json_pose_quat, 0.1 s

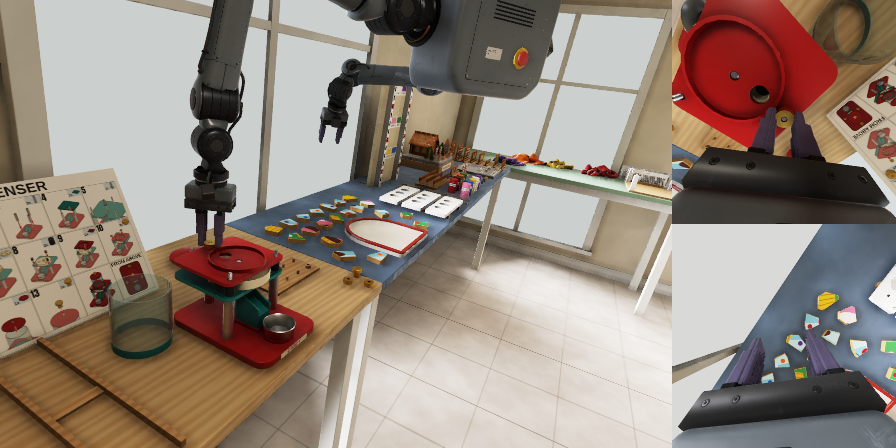R 626 27 280, 36 -10 -93, -25 -97 0, 57. L 26 638 170, -2 0 -100, 49 87 -1, 24. Base. Camera -811 861 550, 79 -50 -35, -49 -86 12
{"right": {"position": [0.626, 0.027, 0.280], "rotation": [0.025, 0.973, -0.126, 0.191], "gripper": 0.057}, "left": {"position": [0.026, 0.638, 0.170], "rotation": [0.008, -0.253, -0.967, 0.004], "gripper": 0.024}, "base": [0.000, 0.000, 0.000]}

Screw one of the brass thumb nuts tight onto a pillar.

{"left": {"position": [0.026, 0.639, 0.170], "rotation": [0.010, -0.484, -0.875, 0.003], "gripper": 0.012}}
